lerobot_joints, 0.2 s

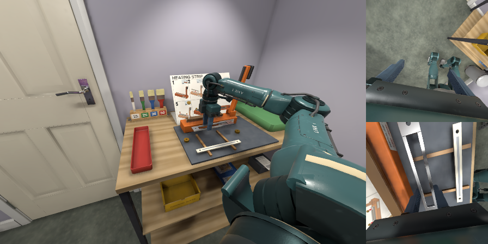R joints 124 83 -113 96 -85 100 -53, 394 -489 76, 0 0 -100, -91 41 0, 33. L joints -6 125 36 119 -46 94 -136, 309 279 220, 0 0 -100, 0 -100 0, 110. Torso joints 249. Base. Head -42 29. Camera 96 -61 383, 65 -58 -49, -67 -74 0
{"right_j1.pos": 124.3, "right_j2.pos": 82.7, "right_j3.pos": -113.4, "right_j4.pos": 95.9, "right_j5.pos": -84.8, "right_j6.pos": 100.3, "right_j7.pos": -53.1, "right_grip.pos": 30, "left_j1.pos": -5.7, "left_j2.pos": 125.3, "left_j3.pos": 36.4, "left_j4.pos": 118.5, "left_j5.pos": -45.5, "left_j6.pos": 94.5, "left_j7.pos": -136.1, "left_grip.pos": 100, "t1.pos": 248.8, "forward.pos": 0.0, "left.pos": 0.0, "turn_left.pos": 0.0, "pan.pos": -42.2, "tilt.pos": 29.4}

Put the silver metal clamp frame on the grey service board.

{"right_j1.pos": 120.9, "right_j2.pos": 83.9, "right_j3.pos": -114.5, "right_j4.pos": 97.3, "right_j5.pos": -86.1, "right_j6.pos": 95.9, "right_j7.pos": -53.0, "right_grip.pos": 0, "left_j1.pos": -5.6, "left_j2.pos": 125.3, "left_j3.pos": 36.4, "left_j4.pos": 118.6, "left_j5.pos": -45.6, "left_j6.pos": 94.5, "left_j7.pos": -136.1, "left_grip.pos": 100, "t1.pos": 248.8, "forward.pos": 0.1, "left.pos": -0.2, "turn_left.pos": 0.0, "pan.pos": -42.1, "tilt.pos": 29.4}
